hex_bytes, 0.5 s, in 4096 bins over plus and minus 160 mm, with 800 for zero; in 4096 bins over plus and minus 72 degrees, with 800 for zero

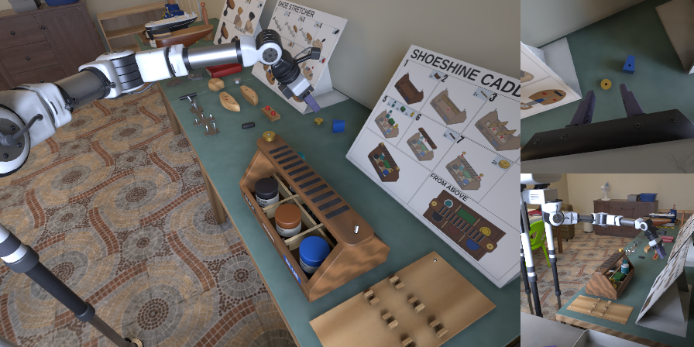R 113 432 791, 51 84 20, 32 3 -95, 45. Base. Camera 514, -6 66 75, 100 9 0

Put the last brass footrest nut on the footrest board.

8277BF846814809799975800800800
